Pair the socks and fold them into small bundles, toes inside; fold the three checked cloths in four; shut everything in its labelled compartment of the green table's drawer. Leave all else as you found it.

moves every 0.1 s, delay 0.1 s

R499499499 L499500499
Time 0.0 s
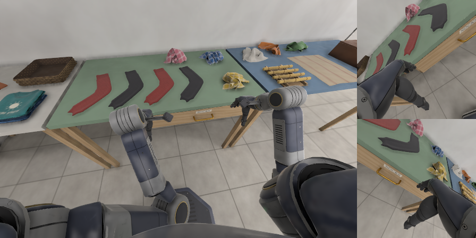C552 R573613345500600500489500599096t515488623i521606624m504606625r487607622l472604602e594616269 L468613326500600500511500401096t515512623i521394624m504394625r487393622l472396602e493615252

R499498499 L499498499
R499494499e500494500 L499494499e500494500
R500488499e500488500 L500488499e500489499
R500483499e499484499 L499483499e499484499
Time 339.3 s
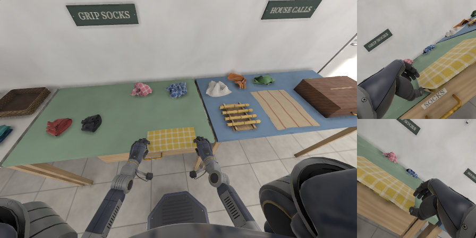C552 R526665329483581556486441580032t515523624i521570626m504570625r488570621l472572609e562620208 L453665327513581557491559419032t515477625i521430625m504430625r488429622l472427609e428623202

hold
hold
R502502495502498500500t500499500i500501500m500502500r500502500l500502500 L500493498498501501500t500501500i500498500m500499500r500499500l500499500
R504504492505496500500t500498500i500502500r500503500l500503500 L501484498495502501500t500504500i500496500m500496500r500496500l500496500
R506505490508494501500 L501478499492504502500
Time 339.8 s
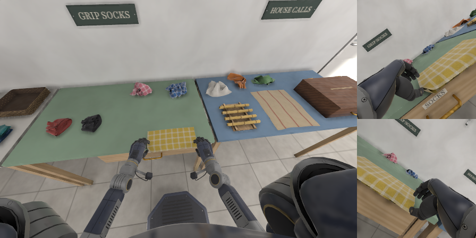C552 R526666328482580558484440578033t515523624i521571626m504571625r488571621l472573609e566619209 L454663326513582555490557418033t515477625i521429625m504429625r488429622l472427609e428622202

R507505491510492501500 L502476500491505502500
R505505494508493501500 L504480503492508503500
R502504498506495501500 L507485506493511504500
R501504499505497501500 L514488511494513504500
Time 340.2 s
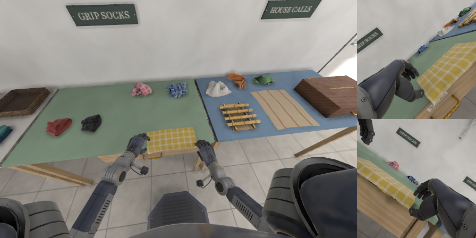C552 R528668325474572565478430568036t515522624i521572626m504572625r488573621l472575609e586615217 L454654327514589543479545413039t515480625i521426625m504426625r488425622l472424609e420622206

R501505499505498501500 L520489516495513504500
R502505499504499501500 L527491520495513504500
R502504499504498501500 L531491523495513504500
R501503499503498501500 L528493520496511504500
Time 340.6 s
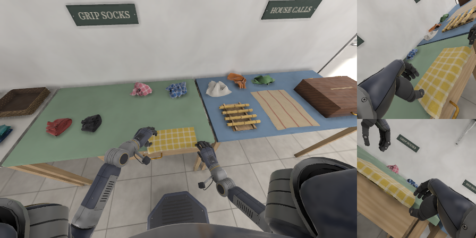C552 R529669325471567569477425562036t515522624i521572626m504572625r488573621l472575609e591615222 L465650334516593532459536416039t515480625i521426625m504426625r488425622l472424609e420628222

R501503499503499500500 L523497515497508503500
R501502499502499500500 L520498513497507502500e580504525
R500501498503499501500 L524497515496508503500e580495532
R500502498503499501500 L531495520496511504500e569486542
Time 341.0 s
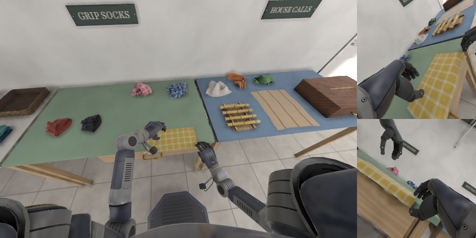C552 R529671325469563571476423559036t515522624i521572626m504572625r488573621l472575609e592615224 L476649341517596524447530421040t515480625i521426625m504426625r488425622l472424609e450634235

R500503499504498501500 L535495523496513504500e552482544
R500503500504498501500 L534496521496514504500e536481540
R499502500503498501500 L532498518496514504500e524482534
R499501499503498501500 L531501515497513504500e517484529
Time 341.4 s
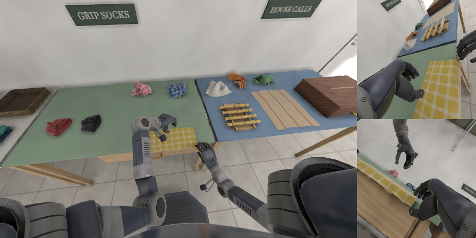C552 R529672325466559573476419554036t515522624i521572626m504572625r488573621l472575609e592616227 L490648349514598514430520431040t515480625i521426625m504426625r488425622l472424609e474627253

R499501500503498501500 L530504513498514504500e513485525
R498501501503498501500 L530508512498514504500e510485524
R497501501503498501500 L531511512498514504500e508484524
R497501502502498501500 L531513512498514504500
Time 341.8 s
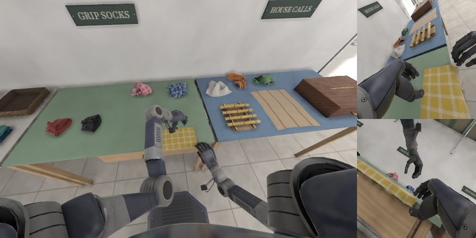C552 R528672326463555575476416549036t515522624i521572626m504572625r488573621l472575609e592617230 L504651355510599507416512447040t515480625i521426625m504426625r488425622l472424609e480619265

R497501503502498501500 L531514511499514504500
R497501502503499501500 L530516510499513503500
R496500501503499501500 L527516508498512503500
R497500502502499501500 L521513505499510502500
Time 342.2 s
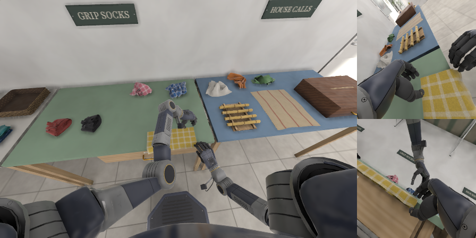C552 R527673327460551576476414546036t515522624i521572626m504572625r488573621l472575609e591619232 L518658360505600502406506466040t515480625i521426625m504426625r488425622l472424609e482612276

R498499501501499501500 L514508502500506501500
L506503500
hold
hold
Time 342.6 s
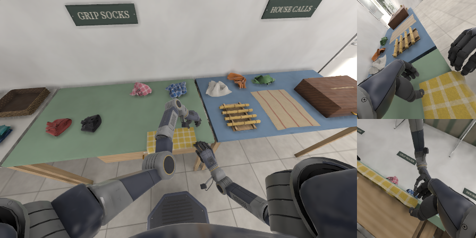C552 R527673327459550576477413544036t515522624i521572626m504572625r488573621l472575609e591619233 L523661361503600501404503473040t515480625i521426625m504426625r488425622l472424609e482607282

hold
hold
L500502499
L500506500
L499509500
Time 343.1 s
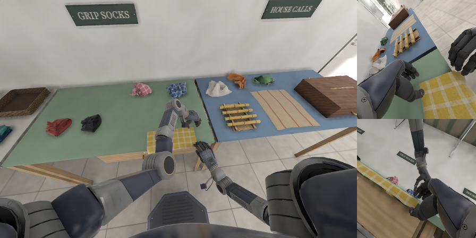C552 R527673327459550576477413544036t515522624i521572626m504572625r488573621l472575609e591619234 L523662361503600501404504473040t515480625i521426625m504426625r488425622l472424609e482607282

L499510500
L499511500
L499511500500500500500
L499509500
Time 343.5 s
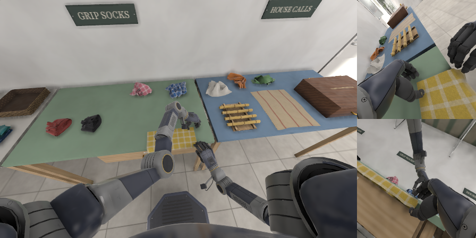C552 R527673327459550576477413544036t515522624i521572626m504572625r488573621l472575609e591619234 L523667362503600501404503473040t515480625i521426625m504426625r488425622l472424609e481607283

L499507500
L499503499
hold
hold
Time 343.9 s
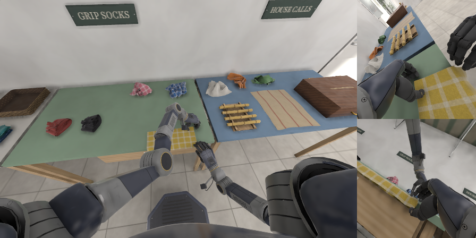C552 R527673327459550576477413544036t515522624i521572626m504572625r488573621l472575609e591619234 L523670362503600501404503473040t515481625i521426625m504426625r488425622l472424609e480607285

L498502498t500497500i500501500m500502500r500502500l500502500
L497502498t500493500i500505500m500505500r500506500l500506500
L496502498t500494500m500505500
L496502497t500494500i500505500m500505500r500506500l500506500
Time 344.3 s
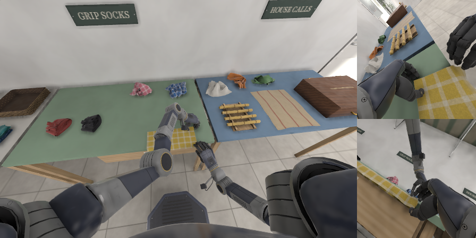C552 R527673328459550576477413544036t515522624i521572626m504572625r488573621l472575609e591619234 L522670362503600501404503473034t515478625i521429625m504429625r488429622l472427609e480607284

L496502497t500495500i500505500m500505500r500506500l500505500
L496502497t500495500i500505500m500505500r500506500l500505500
L496502497t500495500i500505500m500505500r500506500l500505500
L496502497t499495500i500505500m500505500r500506500l500505500
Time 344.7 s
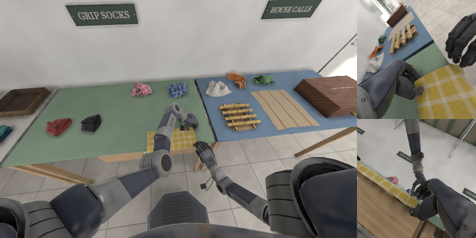C552 R527673328459550576477413544036t515522624i521572626m504572625r488573621l472575609e591619234 L521670362503600501404503473022t516472625i521435625m504435626r488437622l472434609e480608284

L496502497t499495500i500505500m500506500r500506500l501505500
L496502497t500495500i500505500m500506500r500506500l501505500
L496502498t500494500i500505500m500506500r500506500l500505500
L496502498t500494500i500506500m500506500r500506500l500505500
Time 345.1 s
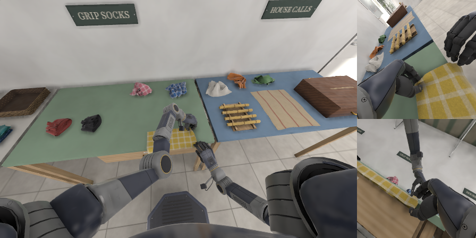C552 R527673328459550576477413544036t515522624i521572626m504572625r488573621l472575609e591619234 L520670362503600501404503473010t515467625i521441626m504442626r488444622l473440609e479609283

L496502497t500494500i500506500m500506500r500506499l500505500
L496502497t499493499i500507499m500506499r500506499l500505500
Lt500498499i500508499m500507499l500505500
Li500509498m500507499l500505500
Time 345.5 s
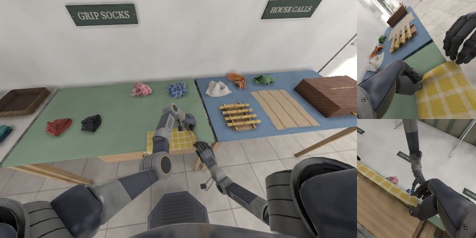C552 R527673328459550576477413544036t515522624i521572626m504572625r488573621l472575609e591619234 L519669361503600501404504473003t515463625i521445627m504447627r488452621l472447609e479609283

L498502498t501489497i499507498m500504498
Lt502475491i499511495m501505496
Lt504463484i498516492m501508494
L498502498t504462482i498518491m501510494
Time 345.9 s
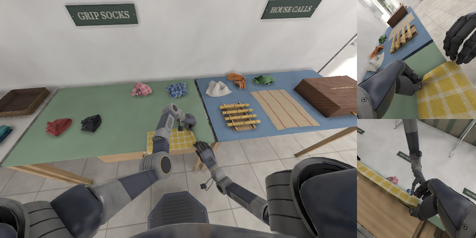C552 R527673328459550576477413544036t515522624i521572626m504572625r488573621l472575609e591619234 L519669361504600501404504473000t515464625i521449626m504448626r488453621l472451609e479609282

L498502499
L499501501t504463482m501511494
L499499503m501512494
L499498504
